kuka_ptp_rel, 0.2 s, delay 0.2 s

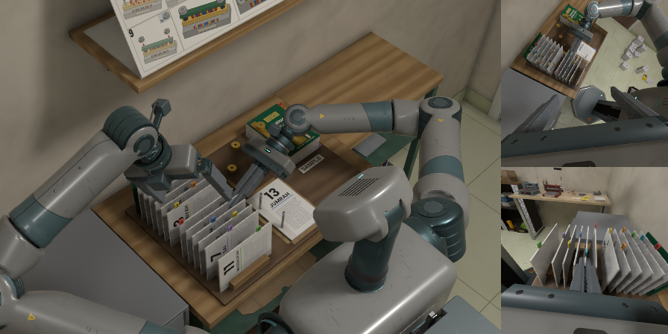R joints 68 56 -81 105 -49 50 -67, 538 -126 113, -10 86 -50, 99 7 -7, 3. L joints 108 42 -65 121 126 -86 41, 416 86 418, -4 -45 -89, -74 -59 33, 128. Torso joints 732. Base. Camera -319 631 1512, 49 -46 -74, -65 -76 5

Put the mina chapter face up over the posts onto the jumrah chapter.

R: PTP_REL {A1 0.25, A2 0.86, A3 0.05, A4 1.73, A5 -1.05, A6 -1.21, A7 0.36}
R: GRIP(0.5)
